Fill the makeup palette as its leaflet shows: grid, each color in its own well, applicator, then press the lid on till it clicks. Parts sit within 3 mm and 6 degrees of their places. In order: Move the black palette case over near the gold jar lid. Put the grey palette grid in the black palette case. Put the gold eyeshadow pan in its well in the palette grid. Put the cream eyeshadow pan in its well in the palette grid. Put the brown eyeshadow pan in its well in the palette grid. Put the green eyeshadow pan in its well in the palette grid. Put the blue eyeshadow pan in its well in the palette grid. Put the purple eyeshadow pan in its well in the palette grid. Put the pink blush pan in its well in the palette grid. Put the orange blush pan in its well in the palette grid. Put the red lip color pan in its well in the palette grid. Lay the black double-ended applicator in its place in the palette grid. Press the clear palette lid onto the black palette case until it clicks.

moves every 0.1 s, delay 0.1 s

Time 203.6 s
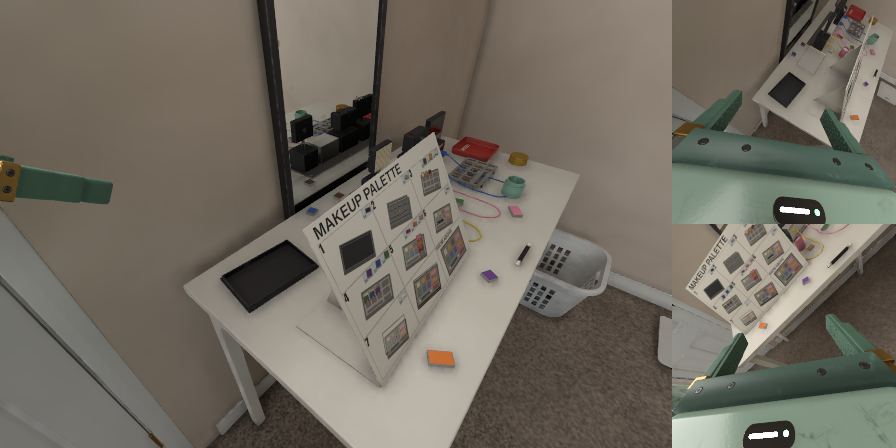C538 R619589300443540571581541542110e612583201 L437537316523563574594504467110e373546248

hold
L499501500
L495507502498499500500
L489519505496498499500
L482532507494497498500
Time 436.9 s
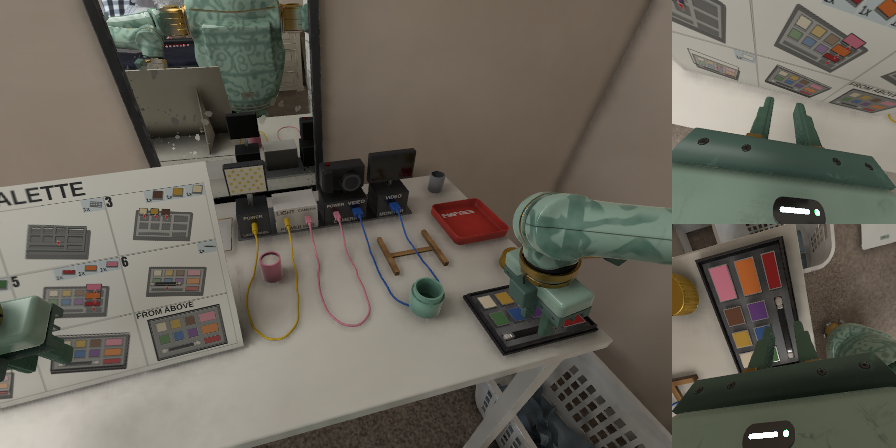C538 R584611328527596504522498402028e625542284 L410597305491596528596500529029e368543234

hold
hold
hold
hold
L500489499500500500540
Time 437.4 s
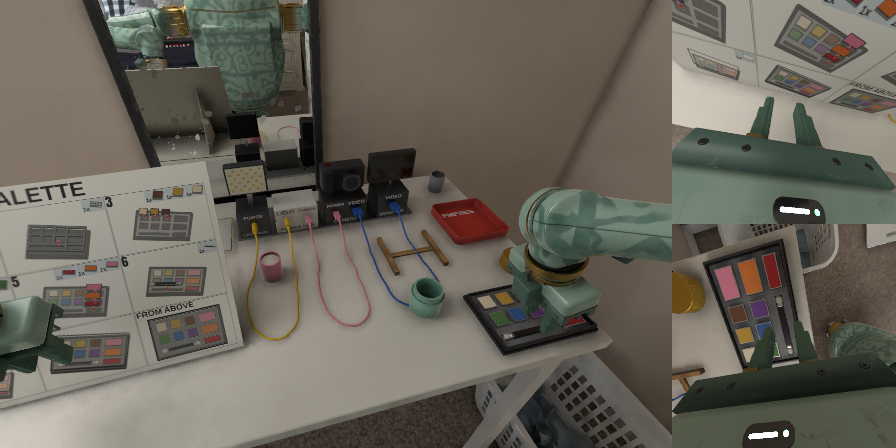C538 R584609328527596506522500402028e626541282 L410597305491596528596500529029e368543234

L500477500500500500540
L500467500500500500540
L500463500500500500526
L500468499
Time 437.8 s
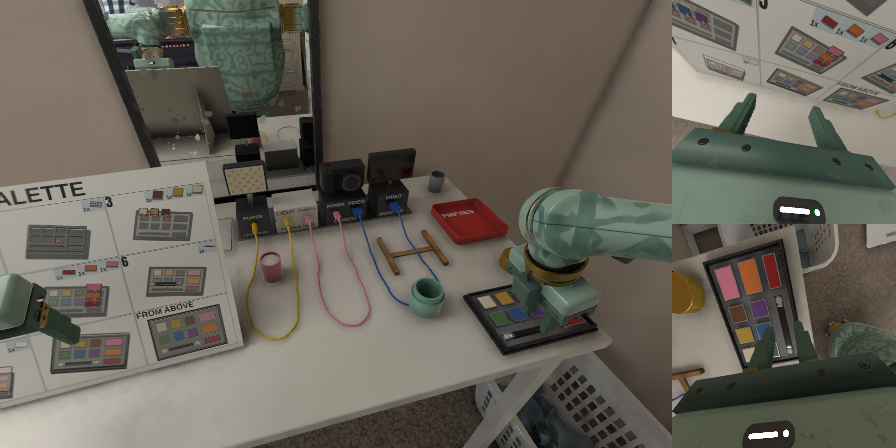C538 R584609328527596506522500402028e626541282 L410587305491595528596500529090e368539234

L501477500
L500488500
hold
hold
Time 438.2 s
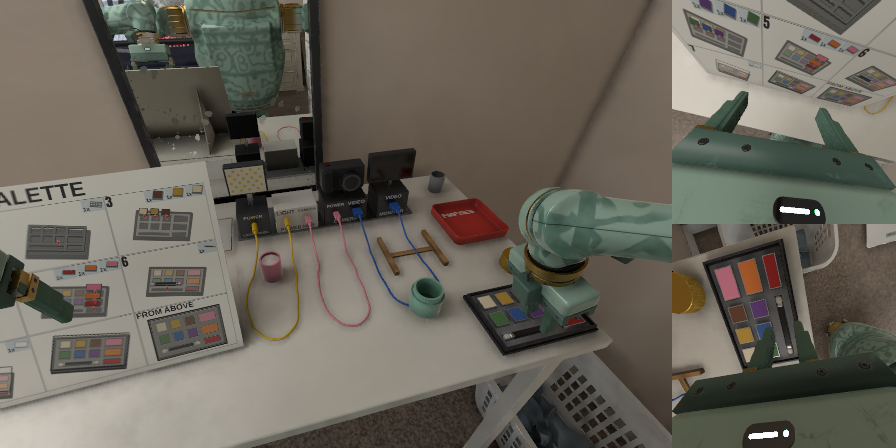C538 R584609328527596506522500402028e626541282 L410578305491596528596500529095e368535235

hold
hold
B499503497
B497506494
B495509490
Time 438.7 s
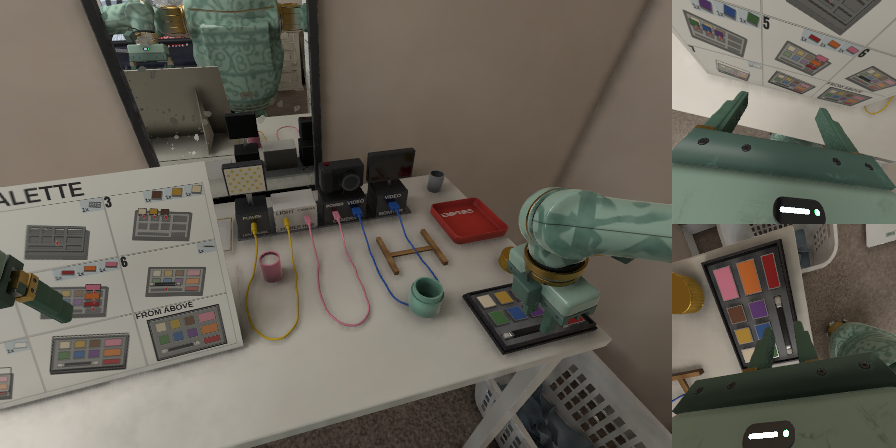C538 R584609328527596506522500402028e626541283 L410578305491596528596500529095e368535234

B493513487
B492516484
R499499499 B490519482
B489522478
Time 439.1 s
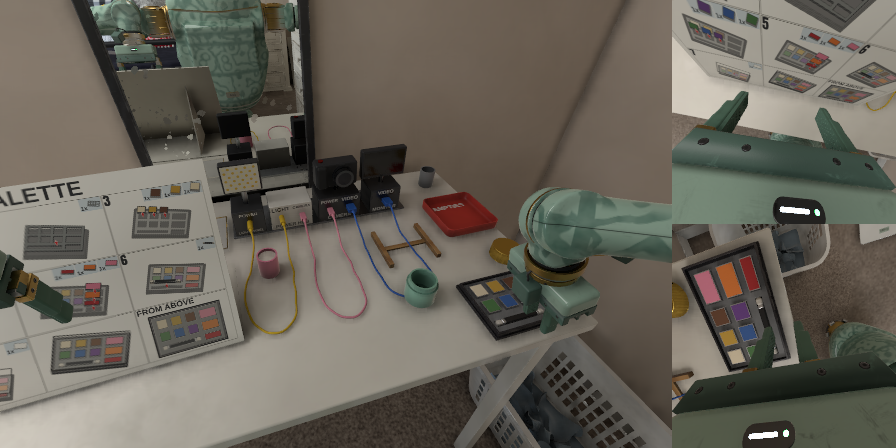C538 R584609328527596506522500402028e626541284 L410579305491596528596500529095e369535235

B488525475
B486528472
B484530470
B484533467
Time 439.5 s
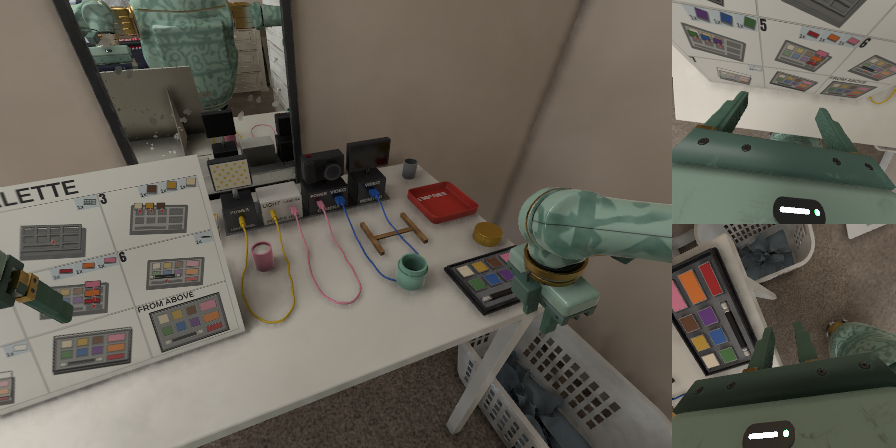C538 R584609328527596506522500402028e626541285 L410579305491596528596500529095e369535234

B483536464
B481539461
B480541460
B479543457
